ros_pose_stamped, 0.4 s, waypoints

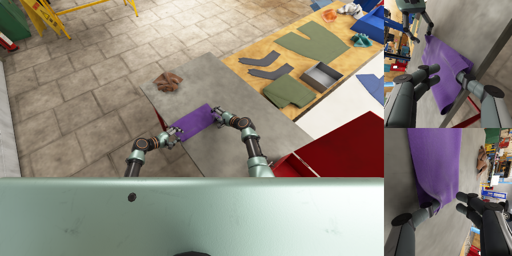R 583 -140 900, 65 51 -56, 44 35 83, 28, tips 0 -23 145, 12 22 146, -12 22 147. L 446 71 899, 50 -71 -50, -57 17 -80, 28, tips 0 23 146, 12 -22 147, -12 -22 147. Base. Head 0 63. Camera 117 0 1637, 45 0 -89, 0 -100 0
right_pose: {position: {x: 0.5833, y: -0.1404, z: 0.9003}, orientation: {x: 0.385, y: 0.795, z: 0.421, w: 0.206}}
right_gripper: {position: 0.0282}
right_thumb: {thumb_x: 0.0000, thumb_y: -0.0232, thumb_z: 0.1455}
right_index: {index_x: 0.0115, index_y: 0.0221, index_z: 0.1464}
right_middle: {middle_x: -0.0115, middle_y: 0.0219, middle_z: 0.1466}
left_pose: {position: {x: 0.4462, y: 0.0714, z: 0.8990}, orientation: {x: -0.414, y: 0.761, z: -0.496, w: 0.059}}
left_gripper: {position: 0.0279}
left_thumb: {thumb_x: 0.0000, thumb_y: 0.0232, thumb_z: 0.1456}
left_index: {index_x: 0.0115, index_y: -0.0219, index_z: 0.1467}
left_middle: {middle_x: -0.0115, middle_y: -0.0217, middle_z: 0.1472}
base: {forward: 0.0000, left: 0.0000, turn_left: 0.000}
head: {pan: 0.001, tilt: 1.101}

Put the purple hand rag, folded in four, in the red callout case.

right_pose: {position: {x: 0.5664, y: -0.1580, z: 0.9062}, orientation: {x: 0.385, y: 0.795, z: 0.422, w: 0.207}}
right_gripper: {position: 0.0358}
right_thumb: {thumb_x: 0.0000, thumb_y: -0.0277, thumb_z: 0.1455}
right_index: {index_x: 0.0115, index_y: 0.0265, index_z: 0.1464}
right_middle: {middle_x: -0.0115, middle_y: 0.0266, middle_z: 0.1466}
left_pose: {position: {x: 0.4239, y: 0.0839, z: 0.9014}, orientation: {x: -0.414, y: 0.761, z: -0.496, w: 0.059}}
left_gripper: {position: 0.0283}
left_thumb: {thumb_x: 0.0000, thumb_y: 0.0234, thumb_z: 0.1456}
left_index: {index_x: 0.0115, index_y: -0.0221, index_z: 0.1467}
left_middle: {middle_x: -0.0115, middle_y: -0.0219, middle_z: 0.1471}
head: {pan: -0.001, tilt: 1.100}
